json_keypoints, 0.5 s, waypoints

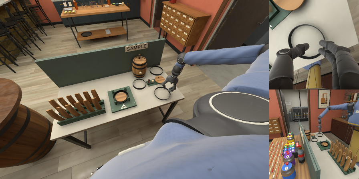R 514 -667 80, 3 6 -100, -73 -68 -6, 30, tips 0 -27 176, 15 26 178, -15 26 178. Base. Camera 119 -48 890, 54 -30 -79, -50 -87 0
{"arm": {"points": [510.5, -673.2, 200.2, 532.6, -649.4, 82.0, 495.7, -683.7, 79.0], "thumb": [0.0, -27.3, 176.4], "index": [15.2, 25.5, 178.4], "middle": [-15.2, 25.8, 177.8]}, "base": [0.0, 0.0, 0.000]}

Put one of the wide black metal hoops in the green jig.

{"arm": {"points": [531.4, -633.1, 208.1, 555.4, -624.4, 88.2, 507.7, -640.8, 88.1], "thumb": [0.0, -27.4, 176.4], "index": [15.2, 25.3, 178.3], "middle": [-15.2, 25.4, 177.7]}, "base": [-0.1, 0.0, 0.000]}
